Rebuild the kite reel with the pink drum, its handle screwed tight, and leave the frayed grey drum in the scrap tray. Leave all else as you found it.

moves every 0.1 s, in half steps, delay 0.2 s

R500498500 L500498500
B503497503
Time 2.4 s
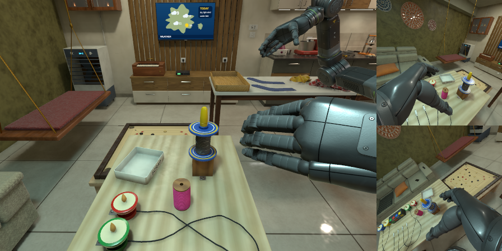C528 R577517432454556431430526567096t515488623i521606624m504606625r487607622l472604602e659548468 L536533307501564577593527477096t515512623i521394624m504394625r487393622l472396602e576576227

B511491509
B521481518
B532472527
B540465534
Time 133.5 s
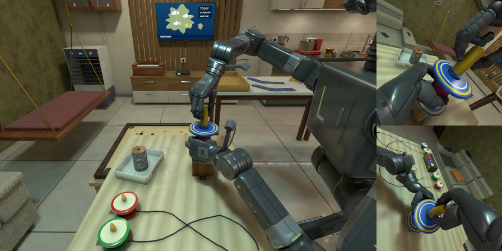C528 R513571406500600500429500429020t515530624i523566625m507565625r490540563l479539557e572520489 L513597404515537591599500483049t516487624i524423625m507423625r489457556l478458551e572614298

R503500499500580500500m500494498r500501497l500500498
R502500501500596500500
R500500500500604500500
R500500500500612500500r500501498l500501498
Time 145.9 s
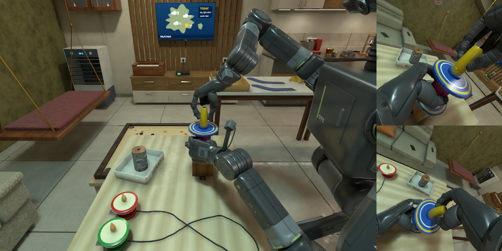C528 R513571405499600500405500531019t515530624i524564625m506564624r490543556l478542551e566503470 L513597404516537591599500483048t515486625i524423625m506423625r489457556l478458551e571614298

hold
R501500498500514500500
R500500500500526500500
R500500500500534500500
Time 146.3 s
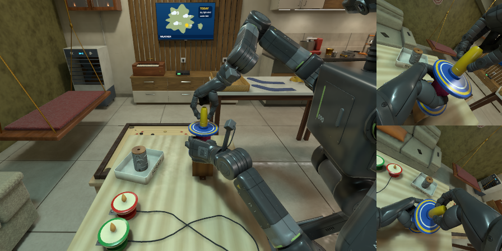C528 R513571405500600500405500530019t515530624i524564625m506564624r490543556l478542551e566503470 L513597404516537591599500483048t515486625i524423625m506423625r489457556l478458551e572614298

R500500500500536500500
R502500501500536500500
R502500501501536498500
R500500500501536498500t505528489m499488496
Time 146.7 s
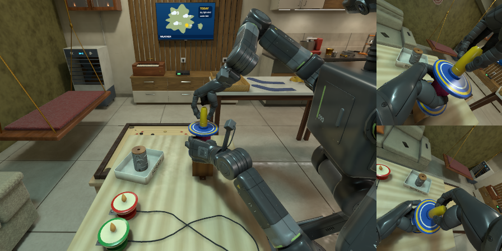C528 R513571405499600500416500554019t514530624i524564625m506564624r490543556l478542551e564502463 L513597404516537591599500483048t515486625i524423625m506423625r489457556l478458551e571614298

R500502500500534500500e491494465
R502502501500522500500
hold
R501500503500502500500
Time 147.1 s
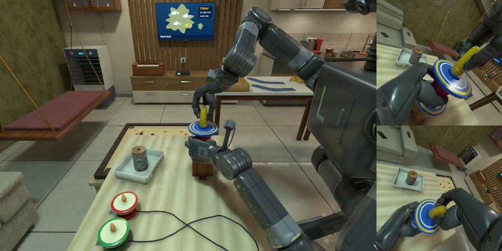C528 R513571405500600500428500569019t514530624i524564625m506564625r490543556l478542551e562501458 L513597404516537591599500483048t515486625i524423625m506423625r489457556l478458551e571614298

hold
hold
R502502501500512500500
R502502501500526500500
R502502501500534500500
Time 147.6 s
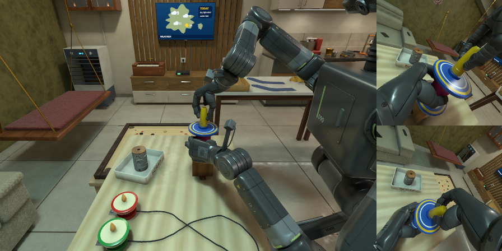C528 R513571405500600500430500571019t514530624i524564625m506564625r490543556l478542551e562501456 L513597404516537591599500483048t515486625i524423625m506423625r489457556l478458551e571614298

R501500503500536500500
R501500503500536500500
R502502501500536500500
R502502501500536500500
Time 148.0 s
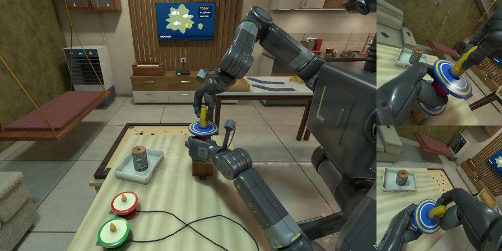C528 R513571405499600500445500584019t514530624i524564625m506564625r490543556l478542551e560501452 L513597404516537591599500483048t515486625i524423625m506423625r489457556l478458551e571614298

R502500501500534500500
R501500503498522499500
hold
hold
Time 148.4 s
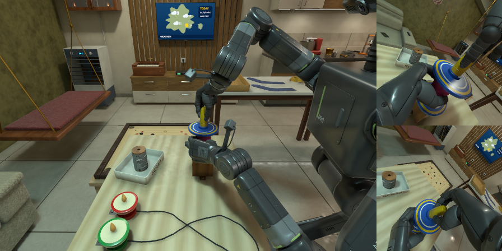C528 R513571405499600500467500594019t514530624i524564625m506564625r490543556l478542551e559502447 L513597404516537591599500483048t515486625i524423625m506423625r489457556l478458551e571614298

R502500501500514500500
R502500501500528500500
R502502501500536500500
R502502501500536500500
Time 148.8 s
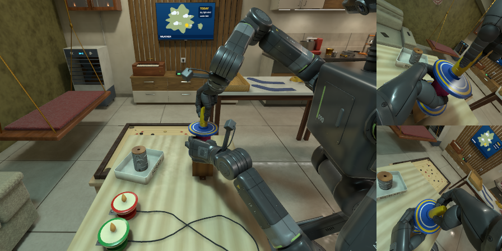C528 R513571405500600500473500596019t514530624i524564625m506564625r490543556l478542551e558503446 L513597404516537591599500483048t515486625i524423625m506423625r489457556l478458551e571614298

R503500503500536500500t507528489m500489496
R504500502500536500500
R504500502498536499500
R504500502498534499500e494506484
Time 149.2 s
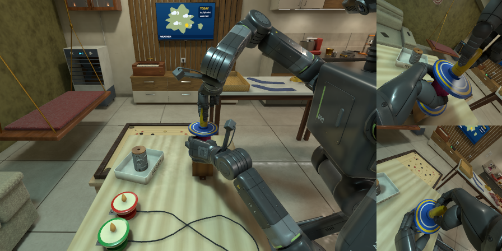C528 R513571405499600500500500600019t513530624i524564625m506564625r490543556l478542551e556505441 L513597404516537591599500483048t515486625i524423625m506423625r489457556l478458551e571614298

R502500501500522500500
R504500502
Rt509528489
hold
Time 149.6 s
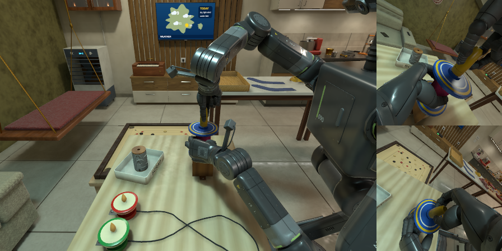C528 R513571405500600500519500598019t513530624i524564625m506565625r490543556l478542551e555506439 L513597404516537591599500483048t515486625i524423625m506423625r489457556l478458551e572613298

hold
R501500503498512499500
R501500503498526499500e491520500
R502500501500534500500e486532502
